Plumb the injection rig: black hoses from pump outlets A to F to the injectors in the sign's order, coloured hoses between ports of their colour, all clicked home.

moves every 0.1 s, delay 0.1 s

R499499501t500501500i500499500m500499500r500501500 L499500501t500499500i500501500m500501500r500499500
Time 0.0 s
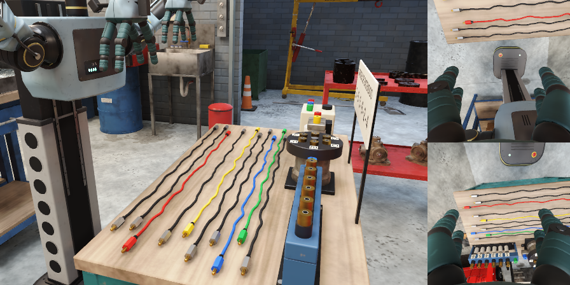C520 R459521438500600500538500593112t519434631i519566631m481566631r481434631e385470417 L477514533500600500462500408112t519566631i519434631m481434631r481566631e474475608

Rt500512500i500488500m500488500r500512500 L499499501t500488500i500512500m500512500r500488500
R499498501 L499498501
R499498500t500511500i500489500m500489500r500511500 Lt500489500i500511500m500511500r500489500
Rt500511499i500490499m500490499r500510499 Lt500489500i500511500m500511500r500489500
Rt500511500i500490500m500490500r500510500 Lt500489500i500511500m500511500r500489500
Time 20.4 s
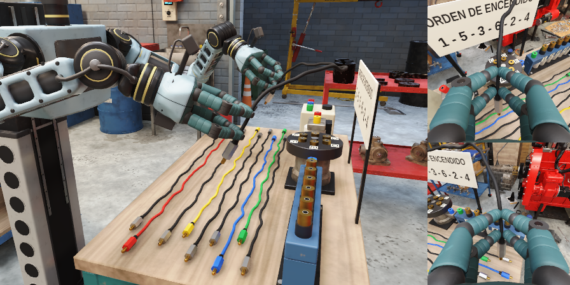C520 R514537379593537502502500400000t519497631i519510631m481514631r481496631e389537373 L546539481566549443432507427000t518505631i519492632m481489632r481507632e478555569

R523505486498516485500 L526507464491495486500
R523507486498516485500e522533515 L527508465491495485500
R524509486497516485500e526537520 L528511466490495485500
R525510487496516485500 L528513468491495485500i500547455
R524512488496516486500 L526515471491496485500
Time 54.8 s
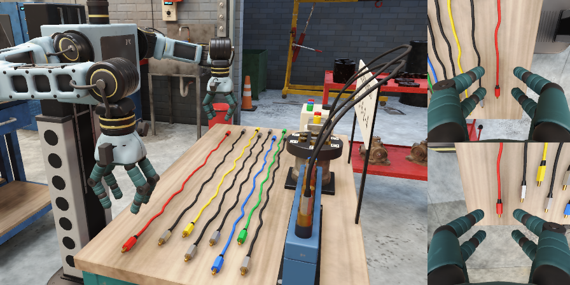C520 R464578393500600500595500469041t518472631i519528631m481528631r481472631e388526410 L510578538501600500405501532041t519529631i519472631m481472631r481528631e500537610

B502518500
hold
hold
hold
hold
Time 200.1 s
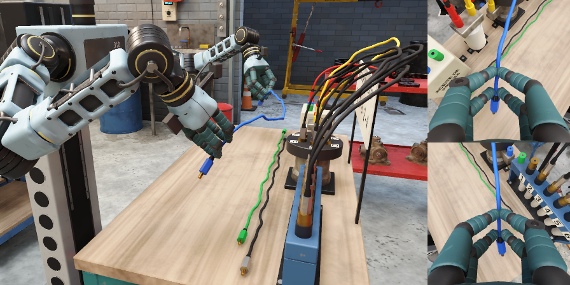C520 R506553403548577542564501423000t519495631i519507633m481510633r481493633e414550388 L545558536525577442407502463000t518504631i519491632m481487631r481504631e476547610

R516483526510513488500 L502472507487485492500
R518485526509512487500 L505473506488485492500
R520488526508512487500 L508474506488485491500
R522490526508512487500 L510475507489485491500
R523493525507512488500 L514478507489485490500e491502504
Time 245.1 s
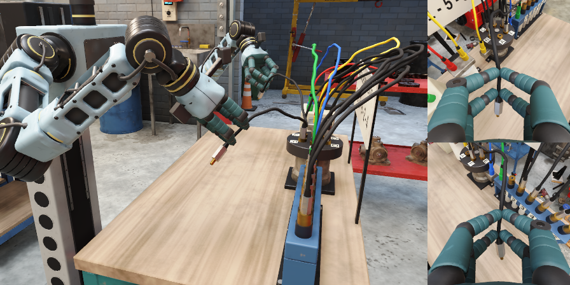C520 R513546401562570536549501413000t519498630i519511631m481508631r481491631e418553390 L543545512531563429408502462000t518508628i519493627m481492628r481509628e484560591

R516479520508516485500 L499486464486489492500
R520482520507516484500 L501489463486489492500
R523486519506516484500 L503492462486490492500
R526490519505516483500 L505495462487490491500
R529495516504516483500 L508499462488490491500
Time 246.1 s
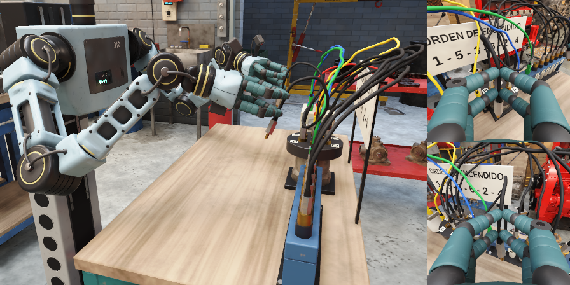C520 R536538414596526505504503400000t519498630i519511631m481509631r481492631e422570405 L550540479564524427424503435000t518508628i519493627m481492628r481509628e479573570

R529515502499517483500 L518515471491490490500
R526515501498517483500 L518516475492491491500
R522514501498515485500 L515515480493492492500
R518513501498512488500 L514514485495493493500
R514510500498509492500 L511511489497494495500
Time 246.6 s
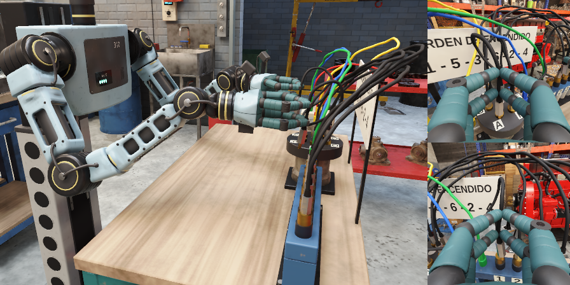C520 R548543413598502482482504402000t519498630i519511631m481509631r481492631e427580424 L558545468575506434434503425000t518508628i519493627m481492628r481509628e472579555

R510508500498506495500 L508509492498496496500
R506505500499503497500 L504505495
hold
L500500500
hold
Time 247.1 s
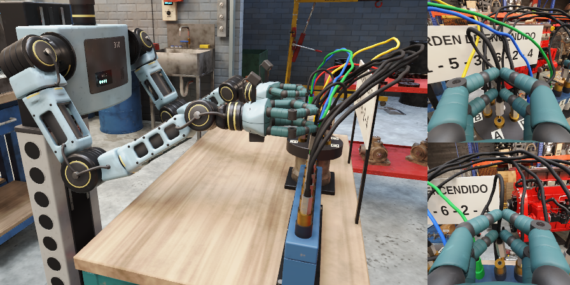C520 R551545413597496475475504403000t519498630i519511631m481509631r481492631e430582434 L561548465578500438438504422000t518508628i519493627m481492628r481509628e469580549

hold
hold
hold
R500499501 L500499502
hold
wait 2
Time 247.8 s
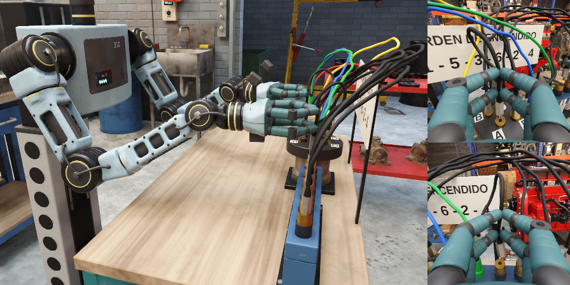C520 R551545413597496475475504403000t519498630i519511631m481509631r481492631e430582434 L561548465578501438438504422000t518508628i519493627m481492628r481509628e469580549

hold
R499501500502500498500 L499502500498500499500
R498504499505500496500 L499505500497500497500
R498507499507500494500 L498508501496500496500
R497507499507500494500 L498508501496500495500
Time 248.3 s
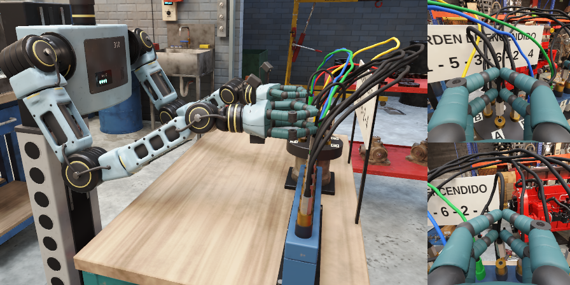C520 R551546413597494475476508403000t519498630i519511631m481509631r481492631e429582435 L561549465578498438438504422000t518508628i519493627m481492628r481509628e468580549

R498505500 L498506501
R499504500 L499504501498500498500
R500504501 L499505500
R499505501 L499506500
R499506501 L500507500
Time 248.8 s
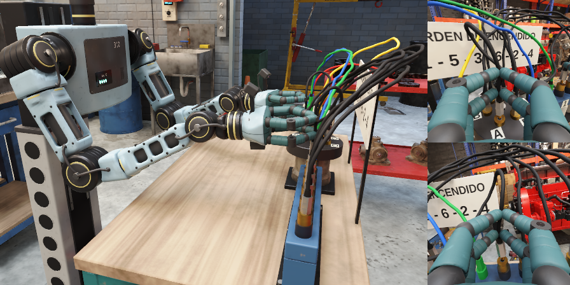C520 R551549412596491475476514404000t519498630i519511631m481509631r481492631e428583438 L561552465578493438438503422000t518508628i519493627m481492628r481509628e465582549

R500507500 L500507500
hold
hold
hold
R501504500501500501500 L502504500501500502500
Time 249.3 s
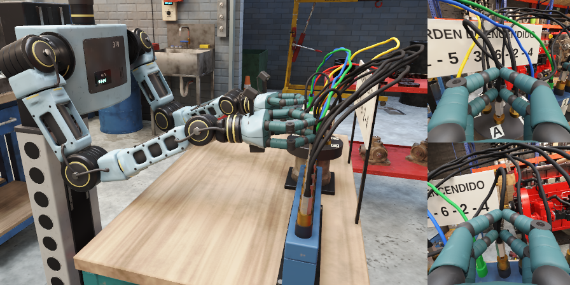C520 R551550412596490475476514404000t519498630i519511631m481509631r481492631e428583438 L561553465578492438438503422000t518508628i519493627m481492628r481509628e465582548

R502504499502500507500 L502505500505500506500
R503505499503499512500e505495482 L503506500508499511500e514494505
R503508499503499512500e504495482 L503508500508499510500e513494504
R503511498502499508500e502497488 L504510499
R503513498 L503512499
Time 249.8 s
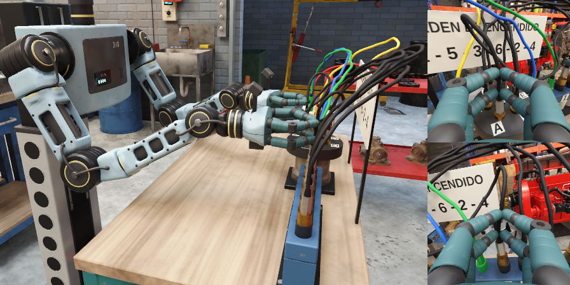C520 R552551412597500475476514404000t519498630i519511631m481509631r481492631e429582435 L562554465579503438438503421000t518508628i519493627m481492628r481509628e468581549

R504514498 L503514499
R503514499 L503514499
R502514499 L502514499t500476484i500535472m500538469r500462469
R504514500 L503513498t500479487i500532477m500534474r500465474
R506514500 L505513496t500482490i500527482m500530480r500469480
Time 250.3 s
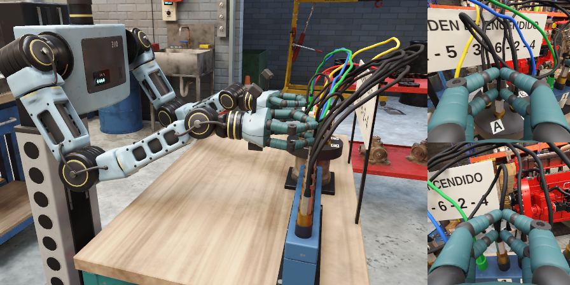C520 R551552412597500476476515404000t519498630i519511631m481509631r481492631e429582434 L561555465579503438438503421000t518508628i519493627m481492628r481509629e468581549

R508514498 L508513497t500485492i500523486m500526484r500474484
R508514495 L509513499t500489495i500518491m500521489r500479489
R505514494 L508513502t500491496i500515493m500517491r500482491
R502514494 L505513502t500490496m500518491r500481491
R502511497 L504511500t500489495i500517491m500519490r500480489
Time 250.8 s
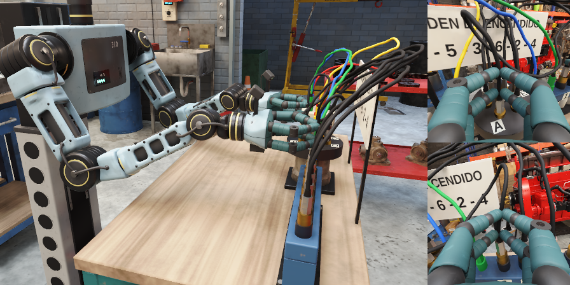C520 R552553412597501476476515404000t519498630i519511631m481509631r481492631e430582434 L562555465579503438438503421000t518509628i519493628m481492629r481510629e469580549

R503510500 L503510498t500488495m500521489r500478489
R503507501 L502507498t500487494i500519489m500522488r500477487
R501503501 L501503499i500520489m500523487r500476487
R499499500 L500499500t500486492i500522487m500524485r500474485
R498496501 L498496501t500485492i500523486m500525484r500473484
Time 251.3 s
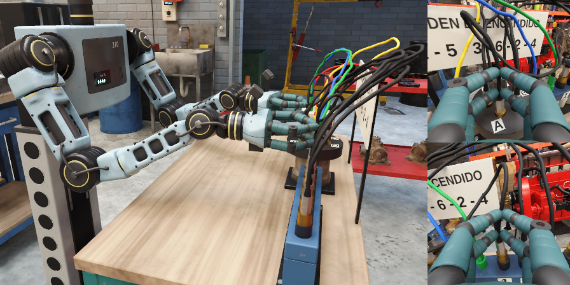C520 R552552412597502476476515404000t519498630i519511631m481509631r481492631e429582434 L561555465579504438438503421000t518508629i519493628m481492629r481510629e468581549

R498496501 L498496501t500484492i500524486m500526484
Lt500483491i500525484m500527482r500471482
R497497501 Li500526484m500528482
Lt500482490i500527483m500529481r500469481
Lt500481489i500528481m500530479r500469479
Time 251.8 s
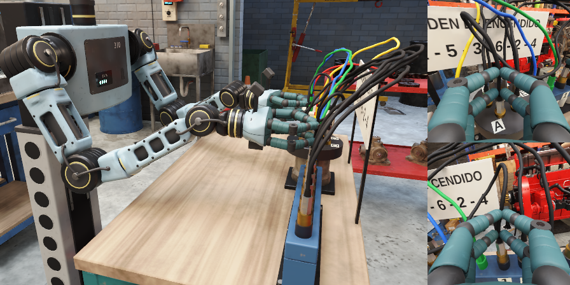C520 R552552412597503476476514404000t519498630i519511631m481509631r481492631e429582434 L562555465579505438438503421000t518508629i519493628m481492629r481509629e468581549

R498498501500500501500 L498498501501500501500t500480489m500531479r500468478
R500497500502500507500 L500497500505500506500t500480488i500529479m500532477r500467477
R502496500504500515500t500530476i500455460m500454457r500544459 L502497499509500512500
R504496500505500520500t500522484i500462472m500462471r500536472e523482485 L503496498512500516500t500485492i500523486m500525484r500474484
R503496500505500522500t500505495i500482491m500483490r500516491e526480486 L502496498513500517500t500499499i500504498m500506497r500492496
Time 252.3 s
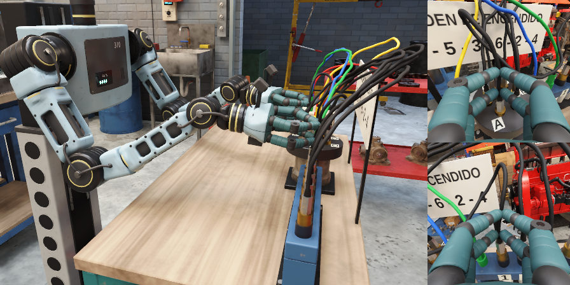C520 R552551412596514476474515405000t519498630i519511631m481509631r481492631e431581433 L562554465578516439438503422000t518508629i519494628m481492629r481509630e470579549

R497496501504500518500t500487500i500504499m500506499r500494499 L498496501511500515500t500508502i500491502m500492501r500506501
R488496503503499513500t500489501i500502500m500504499r500495500 L491496507509500511500t500511503i500487503m500488502r500510502
R475494507502499509500t500479502i500514501m500515500r500485500 L480494515506500508500t500515503i500481504m500484502r500515502e504498507
R465494510502499507500t500491501i500511501m500509500r500491501 L471493523505500506500t500508501i500488502m500491501r500509501
R457491511500499508500t500485500i500518500m500517500r500484500 L466492528504498505500t500515500i500484500m500484500r500516500
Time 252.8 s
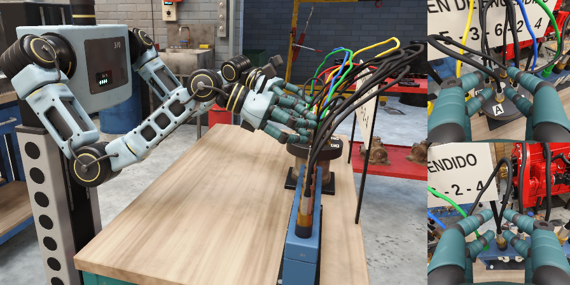C520 R548550413591536478472514405020t519481631i519517631m481517631r481483631e437576429 L558553467573538443437503422025t518521632i519480631m481480631r481520631e477574547

R453489512499498509500t500487500i500516500m500516500r500485500 L464491531503495505500i500487500m500487500r500513500
R451485511498496509500i500512500r500487500 L464488532503493505500i500491500
R451483509499496510500i500506500m500507500e494500488 L465486533503492506500
R452481507499495510500 L466485534503492506500
R452479506498496510500 L467484534503492506500e500501504
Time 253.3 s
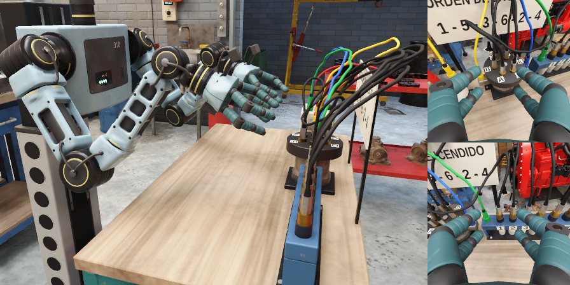C520 R530546418587545481474509404050t519467631i519533631m481533631r481467631e432579427 L545549479573545449442502418050t518533631i519467631m481467631r481533631e473578552

R453478505498495510500 L468484535503492506500e502499503
R453477505498495509500 L469483535502492506500e504497501
R456477504498495509500 L471483533502493506500
R461478503498496508500e511482481 L474484530502493505500
R468480502498496507500e500474459 L478486526502494505500
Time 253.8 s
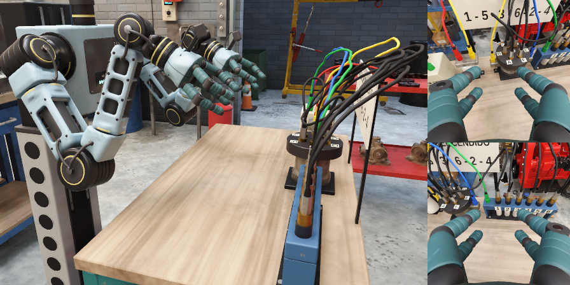C520 R508536420581557486481503402051t519466631i519534631m481534631r481466631e434575422 L530541496574554460452500412051t518534631i519467631m481466631r481534631e473578553

R474484501498497506500e490470448 L483489521502495504500
R482490500e488476459 L489493513
Re493487479
R497499501501500501500
R500500501
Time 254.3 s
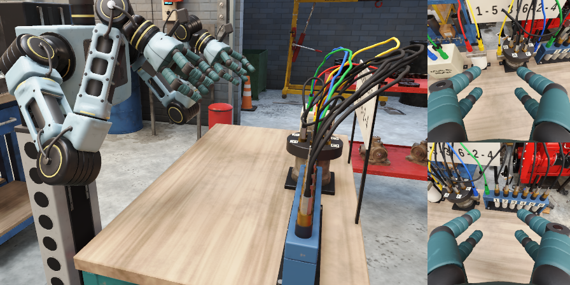C520 R499531420578562487483500401051t519466631i519534631m481534631r481466631e432566407 L525538502574557465457500410051t518534631i519467631m481466631r481534631e476576552

hold
hold
hold
hold
hold
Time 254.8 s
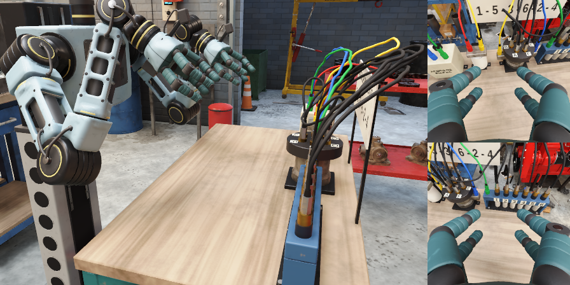C520 R499531420577562487483500401051t519466631i519534631m481534631r481466631e432565406 L525538502574558465457500410051t518534631i519467631m481466631r481534631e476576551

hold
hold
hold
L499499501
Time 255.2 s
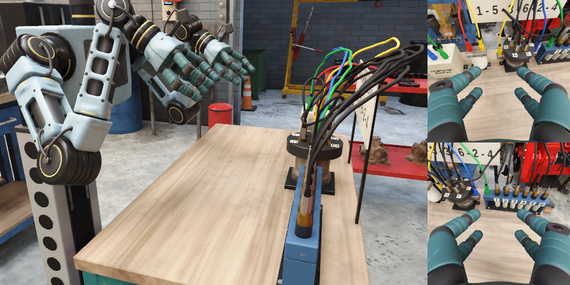C520 R499531420577562487483500401051t519466631i519534631m481534631r481466631e432565406 L525538502574558465457500410051t518534631i519467631m481466631r481534631e476576551

done
